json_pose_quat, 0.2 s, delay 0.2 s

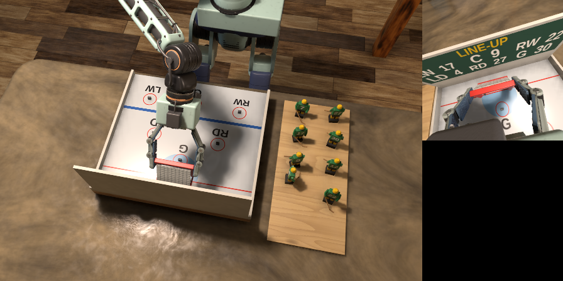R 638 -38 115, 61 0 -79, 0 -100 0, 102. Camera 970 152 992, -43 -12 -90, -21 98 -3
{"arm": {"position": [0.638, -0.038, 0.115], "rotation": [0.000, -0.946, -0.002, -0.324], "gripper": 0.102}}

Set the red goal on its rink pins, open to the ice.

{"arm": {"position": [0.647, -0.039, 0.105], "rotation": [0.000, -0.946, -0.008, -0.325], "gripper": 0.093}}
